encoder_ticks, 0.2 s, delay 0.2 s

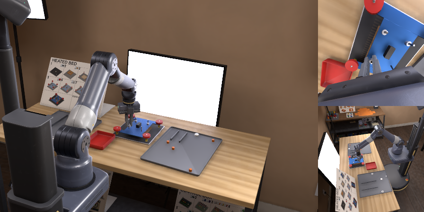R joints -4 57 63 0 60 -36, 624 37 57, 0 0 -100, 64 -77 0, 11. Torso joints 499. Base. Camera -966 -744 976, 85 33 -42, 37 -93 3
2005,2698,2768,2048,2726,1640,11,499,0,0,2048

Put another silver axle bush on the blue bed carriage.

2005,2710,2769,2049,2713,1640,0,499,0,0,2048
